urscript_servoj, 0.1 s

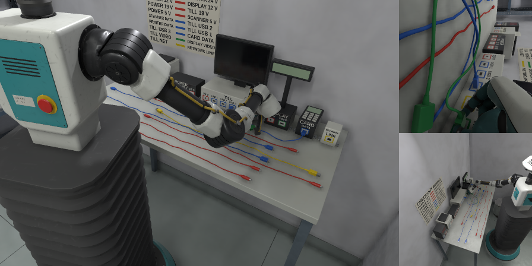R joints 17 43 69 87 -53 -123, 548 -484 36, 72 -22 -66, 27 96 -2, 6, tips 17 33 124, 15 62 125, 6 45 62, -10 43 56, -22 42 51. Torso joints 433. Base. Camera -539 -468 695, 79 16 -59, 22 -98 3
servoj([0.2996, 0.7486, 1.1989, 1.5171, -0.9215, -2.1436])
rq_move(239)
set_thumb([0.017, 0.033, 0.124])
set_index([0.015, 0.062, 0.125])
set_middle([0.006, 0.045, 0.062])
set_ring([-0.010, 0.043, 0.056])
set_little([-0.022, 0.042, 0.051])
set_torso([0.433])
set_base([0.000, 0.000, 0.0000])

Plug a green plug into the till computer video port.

servoj([0.2912, 0.7524, 1.2112, 1.5187, -0.9159, -2.1382])
rq_move(255)
set_thumb([0.018, 0.032, 0.124])
set_index([0.016, 0.063, 0.125])
set_ring([-0.010, 0.044, 0.056])
set_little([-0.021, 0.041, 0.052])
set_base([0.000, 0.000, 0.0002])
